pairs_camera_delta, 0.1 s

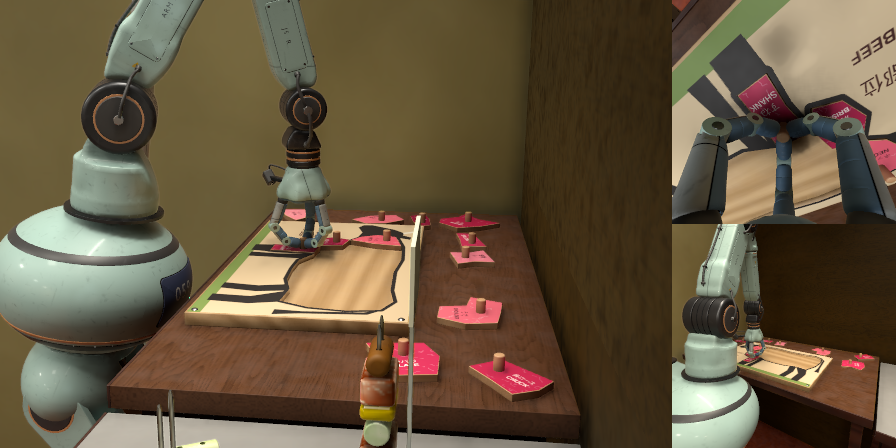R -57 40 1494, 0 96 27, 95 -8 29, 9, tips 0 -14 132, 10 6 133, -10 6 132. Base. Camera 424, 0 -97 -24

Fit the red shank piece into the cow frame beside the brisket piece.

position x=+0 y=+0 z=+0 grip=+5 thumb thumb_x=+0 thumb_y=-3 thumb_z=+0 index index_x=+3 index_y=+2 index_z=+0 middle middle_x=-3 middle_y=+2 middle_z=+0
